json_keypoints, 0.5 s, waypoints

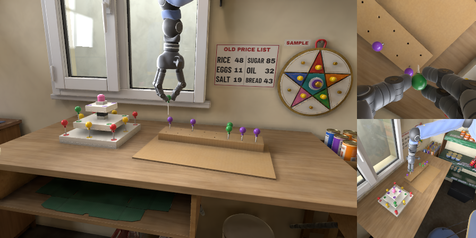R 800 -291 1041, 7 5 -100, -56 83 1, 13, tips 0 -18 176, 15 18 178, -15 19 178. Base. Camera -103 -498 1196, 95 18 -26, 19 -98 2
{"arm": {"points": [791.9, -297.3, 1160.2, 809.5, -304.6, 1040.5, 791.0, -276.9, 1040.7], "thumb": [0.0, -17.7, 176.2], "index": [15.2, 17.6, 177.8], "middle": [-15.2, 18.6, 177.7]}, "base": [0.0, 0.0, 0.000]}

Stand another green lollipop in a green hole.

{"arm": {"points": [819.6, -98.8, 1199.3, 833.1, -101.0, 1079.7, 823.4, -83.1, 1080.0], "thumb": [0.0, -9.1, 173.2], "index": [15.2, 10.7, 175.7], "middle": [-15.2, 11.7, 175.7]}, "base": [0.0, 0.1, 0.000]}
